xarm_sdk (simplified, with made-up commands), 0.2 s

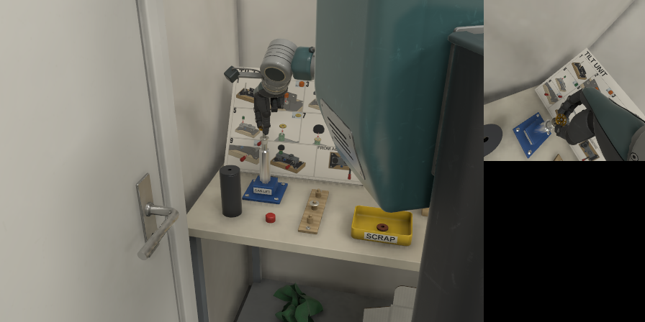R 671 70 193, 4 0 -100, 100 0 4, 19, tips 15 28 125, 23 62 126, 7 61 125, -10 43 56, -22 42 51. Base. Camera -420 279 666, 88 -12 -46, -16 -99 -4
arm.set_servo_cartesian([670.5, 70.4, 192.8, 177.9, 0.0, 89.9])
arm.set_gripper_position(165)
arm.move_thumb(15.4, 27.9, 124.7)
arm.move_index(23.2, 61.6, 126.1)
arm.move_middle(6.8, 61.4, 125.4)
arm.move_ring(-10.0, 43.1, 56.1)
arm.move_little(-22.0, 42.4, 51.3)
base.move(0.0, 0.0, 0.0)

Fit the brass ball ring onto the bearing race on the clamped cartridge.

arm.set_servo_cartesian([670.9, 71.3, 190.8, 178.0, 0.0, 90.0])
arm.set_gripper_position(32)
arm.move_thumb(16.9, 39.1, 122.0)
arm.move_index(21.8, 53.5, 123.7)
arm.move_middle(6.7, 57.8, 124.0)
arm.move_ring(-10.1, 43.4, 56.0)
arm.move_little(-21.4, 41.6, 51.5)
base.move(-0.2, -0.1, 0.0)
